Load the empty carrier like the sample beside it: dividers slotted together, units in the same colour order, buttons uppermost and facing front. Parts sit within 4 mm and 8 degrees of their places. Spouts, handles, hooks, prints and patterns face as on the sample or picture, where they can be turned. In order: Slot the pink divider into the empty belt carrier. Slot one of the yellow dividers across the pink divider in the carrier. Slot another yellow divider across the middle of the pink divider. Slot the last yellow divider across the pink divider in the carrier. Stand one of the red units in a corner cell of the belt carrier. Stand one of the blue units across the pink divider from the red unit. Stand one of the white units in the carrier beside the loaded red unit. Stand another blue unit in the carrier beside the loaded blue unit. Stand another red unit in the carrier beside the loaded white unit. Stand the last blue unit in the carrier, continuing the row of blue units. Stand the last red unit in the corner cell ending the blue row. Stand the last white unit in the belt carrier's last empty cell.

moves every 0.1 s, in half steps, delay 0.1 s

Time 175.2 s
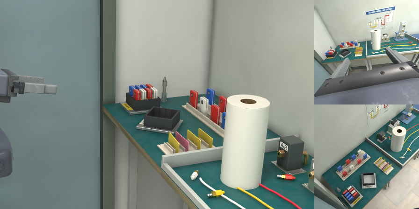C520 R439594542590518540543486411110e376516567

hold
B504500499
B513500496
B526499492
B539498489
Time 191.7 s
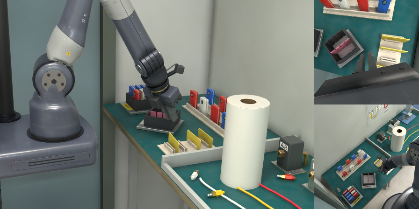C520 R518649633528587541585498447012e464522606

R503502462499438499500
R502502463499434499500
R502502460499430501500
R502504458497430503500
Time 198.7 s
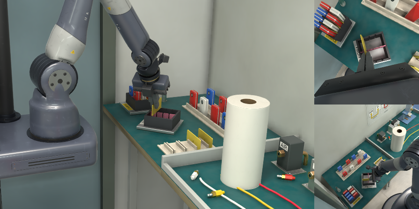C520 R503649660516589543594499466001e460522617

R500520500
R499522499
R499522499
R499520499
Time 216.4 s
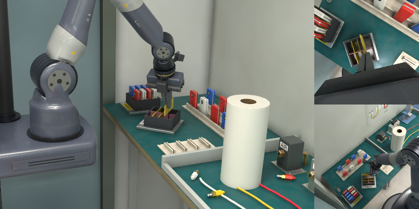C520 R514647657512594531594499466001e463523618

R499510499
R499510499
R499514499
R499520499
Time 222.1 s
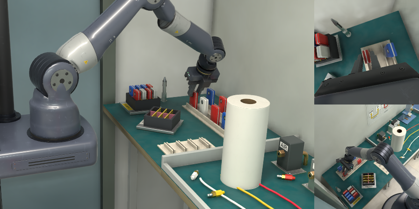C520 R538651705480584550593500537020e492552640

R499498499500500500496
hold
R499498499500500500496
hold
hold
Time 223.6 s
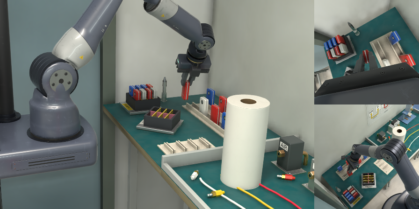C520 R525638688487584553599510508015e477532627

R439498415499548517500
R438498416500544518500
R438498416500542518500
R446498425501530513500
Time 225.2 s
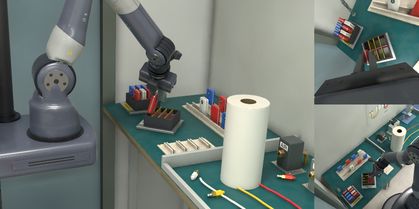C520 R503641659497582558590527467015e462521612

R501502499
R503500497500500497500
R499498499496500490500
R493500501494500481500
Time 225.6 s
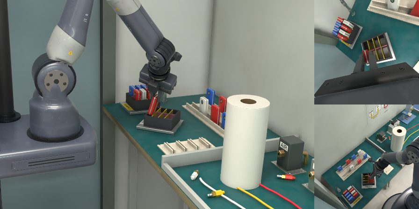C520 R504641659500582557591523466015e461521612

R486510505493500477500
R486520505493500477500
R487524504494500481500
R489526502494500484500
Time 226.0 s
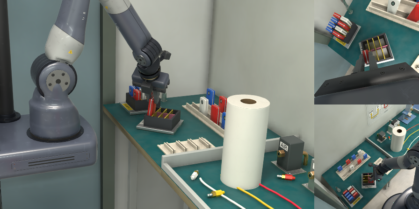C520 R501645660515584552594505465015e458520614

R493524501496500490500
R494520500497500494500
R497514500
R497510500
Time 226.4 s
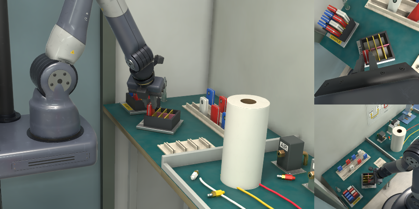C520 R500649660519585550594500465015e460521617

R497506500
hold
hold
R499500499501500501510
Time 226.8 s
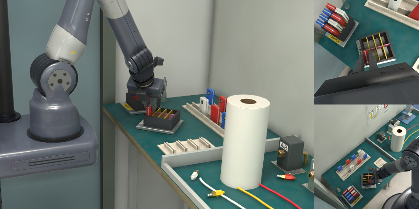C520 R500650661518585550594500465015e461522617

R499500499501500501503
hold
R499498499500500500496
hold
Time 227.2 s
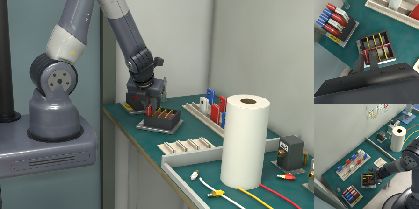C520 R500650660518585550594501465018e461522617

hold
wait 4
R500500500500500500497
R501500501
hold
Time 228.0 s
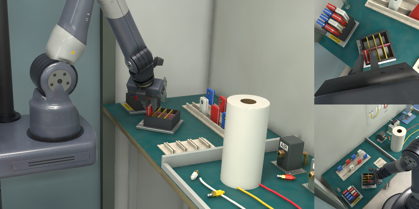C520 R500650661518585550594501465018e461522617

hold
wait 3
R500484500
R503468500
R520460495500498500500
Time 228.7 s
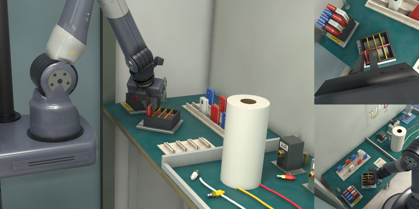C520 R500648661518585550594501465018e458520616

R543460491500494500513
R570474485497482500500
R590492481494470500500
R603502477493460501500
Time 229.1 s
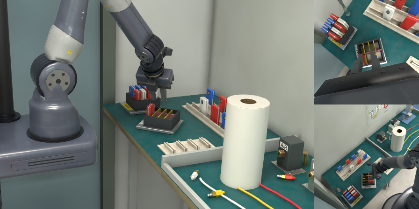C520 R514641658511586550598500478031e462522613

R603506477496454501500
R603508477497452500500
R600506477500454500500
R602506475503454500500
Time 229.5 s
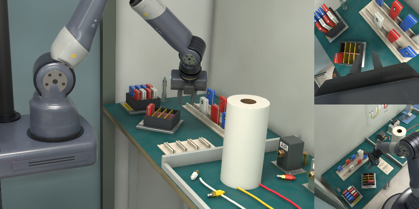C520 R537642653493587549599501513031e482532612

R600506477503458500500
R593504481503470500500
R583502482503482500500
R560500486501492499500
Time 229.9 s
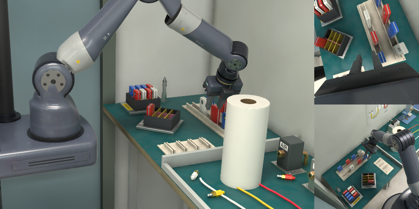C520 R555644649481586548594501535031e499547611

R539500492501496499500
R519500497
hold
R500498500
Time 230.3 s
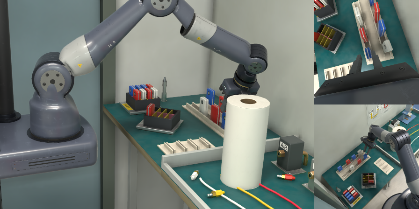C520 R562644647480586548593501538031e502551610

hold
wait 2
R497498500
R496496501
hold
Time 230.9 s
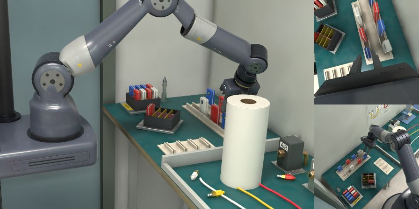C520 R562644647480586548593501538031e502551611

hold
hold
R500508503500502500496
R500518506
R498524510501500499497
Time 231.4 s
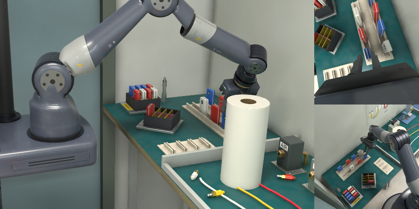C520 R562647648480586548593501537024e503551611

R495524510
R495522507
R496516504
R497508503
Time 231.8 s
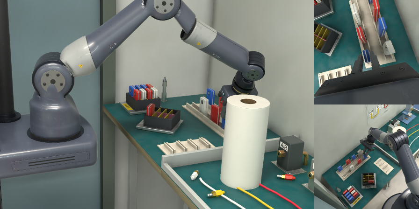C520 R562651650481585548593500537024e504553612

hold
hold
R499498499499500499496
hold
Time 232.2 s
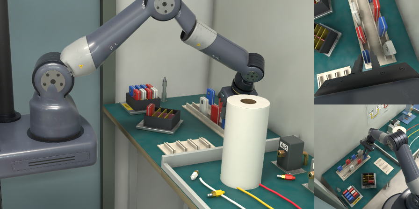C520 R562651650481586548593500537020e504553612

R497496500500500500496
R499498499500500500496
R499498499500500500496
R499498499500500500496
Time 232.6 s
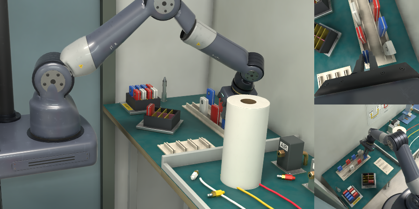C520 R562651650481586548593500537015e504553612

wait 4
R499484499
R497468500
R491454502500502500500
R478448506500506503500
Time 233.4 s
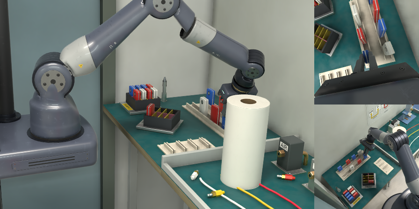C520 R562647650481586548593500537015e501550612

R451454517500516506500
R422466527498528510500
R406482531498540513500
R402492532498546515500
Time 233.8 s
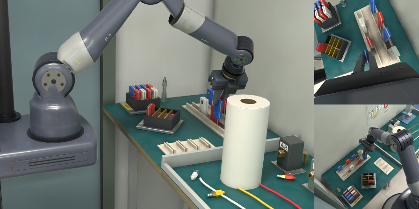C520 R547638656486585550598507517015e489537613

R405496532498546515500
R403496533499548517500
R403498533502546517500
R405498532503542516500
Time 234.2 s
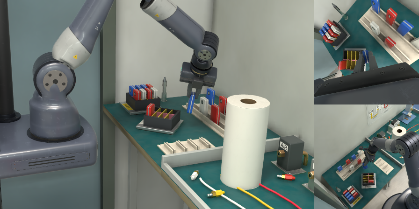C520 R529638662493584553597517485015e474527615

R412498528502530511500
R427498523501518507506
R445498517501508504500
R464498511
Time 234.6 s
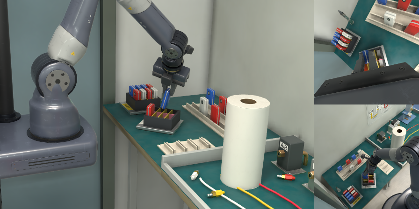C520 R511638668498583555591525466015e463523616

R483498505
hold
hold
hold
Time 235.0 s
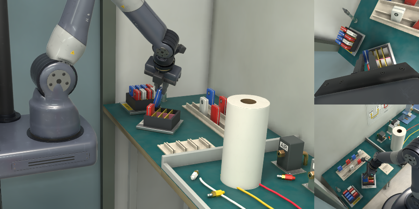C520 R508638670497583556591525467015e462522616

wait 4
R501500499
hold
hold
hold
R496510498
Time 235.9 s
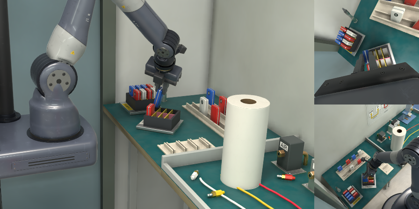C520 R508638670497583556591525467015e462522616

R493518498500502500500
R494516500
R499508501
R501502499
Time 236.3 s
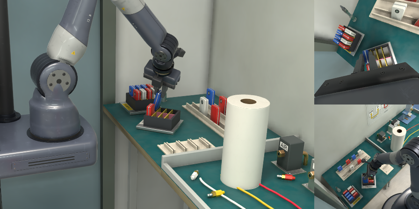C520 R507641670498583556590525466015e464523617

R504498496
R499498499498500491500
R491500502494500481500
R486508505493500477500
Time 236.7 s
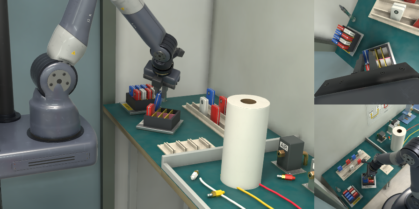C520 R507641670504584554592518465015e462522617

R486520505491500478500
R487526504493500480500
R489526502494500484500
R493522501496500490500
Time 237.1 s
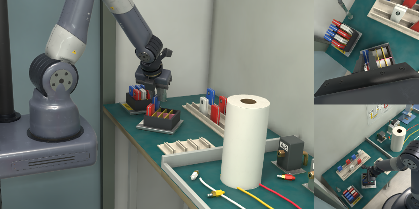C520 R504646671516586549593502465015e460522621

R494518500497500494500
R496516498
R499510499
R499504499
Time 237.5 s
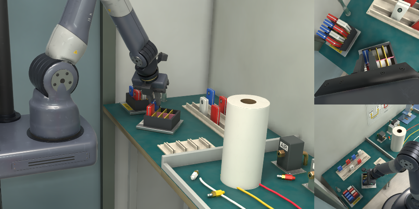C520 R504650671519586548593499464015e462523623

R499502499
hold
hold
R497500500500500500510
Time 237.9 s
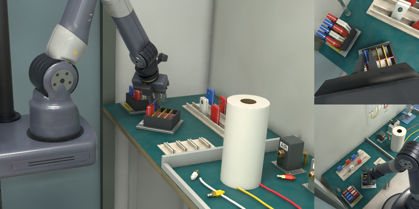C520 R504650671519586548593499464016e462523623

R499500501500500500503
hold
hold
hold
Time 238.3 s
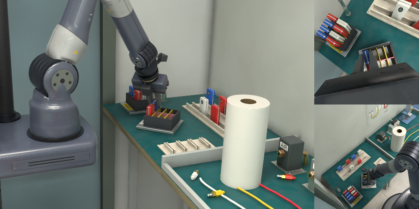C520 R503650671519586548593499464018e462523623

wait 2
R500486497
R501470499
R514460504500498500500
R532460509497492500513
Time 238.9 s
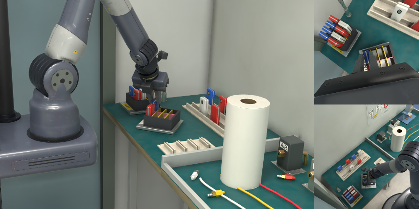C520 R504646671519586548594499465018e458521620

R559474517496474501500
R581492524496458501500
R588504526497446503500
R591506526500440503500
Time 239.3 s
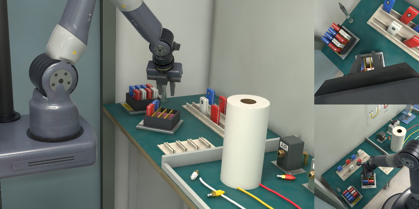C520 R520642676504587548600500493031e469527622

R591508526504440502500
R589508527507444502500
R581504524507458502500
R570502521506474500500
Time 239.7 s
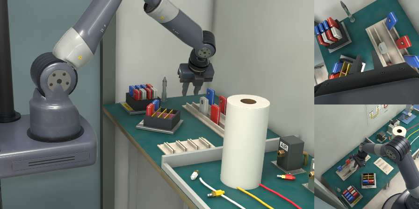C520 R538643681484586548595501530031e489541627

R553502514504488499500
R533502510
R515498505
hold
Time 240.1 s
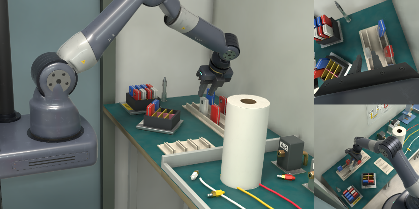C520 R548644684480585548592500538031e495548629

R499498499
hold
R499500499500500500496
R496508501
